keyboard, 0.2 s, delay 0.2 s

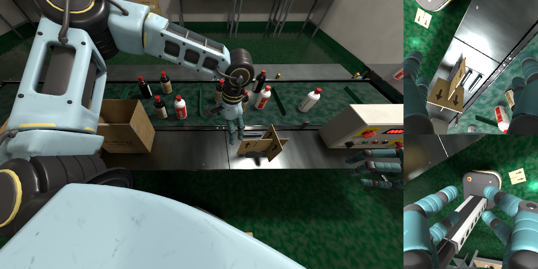R 429 359 122, -38 90 19, 82 43 -38, 30, tips 19 -23 132, 19 23 131, -19 23 131, -19 -23 131. L 85 397 305, 0 100 0, -51 0 86, 112, tips 19 66 131, 19 -65 131, -19 -66 131, -19 66 131. Base. Head 25 56. Camera 1481, 0 83 56, 100 0 0

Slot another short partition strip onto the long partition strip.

R> a1 s1 L> a1 s1 B -30 -2 -1.1
